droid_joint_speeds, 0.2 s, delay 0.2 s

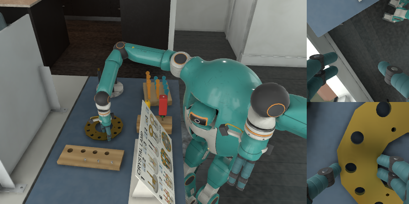R joints 81 83 -87 106 89 -63 146, 439 -350 18, 1 3 -100, -25 -97 -3, 50, tips 0 -33 145, 12 34 146, -12 34 146. L joints 127 92 -76 97 -63 115 -125, 399 356 413, 1 0 -100, -96 -28 -1, 60, tips 0 39 145, 12 -38 146, -12 -38 146. Torso joints 457. Base. Camera 829 515 933, -50 -62 -60, -79 62 2

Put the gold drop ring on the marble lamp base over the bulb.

[0.05, -0.01, 0.00, 0.02, -0.02, -0.10, 0.09, 0.72, 0.000, 0.000, 0.000, 0.000, 0.000, 0.000, 0.000, 0.000, 0.000, 0.00, 0.00, 0.00, 0.00, 0.00, 0.00, 0.00, 0.52, 0.000, 0.000, 0.000, 0.000, 0.000, 0.000, 0.000, 0.000, 0.000, 0.000, 0.000, 0.000, 0.00]
